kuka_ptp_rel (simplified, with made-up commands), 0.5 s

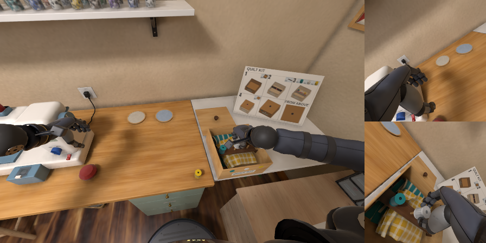R joints 51 74 -76 131 27 -71 64, 439 -318 123, 0 -21 -98, 100 0 0, 22, tips 15 27 124, 23 65 125, 6 64 125, -10 43 55, -22 42 50. L joints 33 84 -39 126 53 -51 53, 488 324 226, 13 -14 -98, -99 1 -13, 54, tips 15 -12 125, 21 -81 125, 4 -81 125, -13 -82 122, -28 -84 109. Torso joints 699. Base. Head -8 48. Camera 129 -11 658, 66 -9 -74, -14 -99 0

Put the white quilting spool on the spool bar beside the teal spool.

R: PTP_REL {A1 -2.13, A2 -1.37, A3 -0.98, A4 -2.21, A5 -3.06, A6 1.38, A7 1.58}
R: GRIP(7.6)
R: SET_thumb({thumb_x -0.9, thumb_y -3.0, thumb_z 0.1})
R: SET_index({index_x 0.0, index_y 1.0, index_z -0.1})
L: PTP_REL {A1 0.07, A2 -0.16, A3 0.01, A4 -0.07, A5 0.01, A6 -0.15, A7 -0.08}
L: GRIP(54.3)
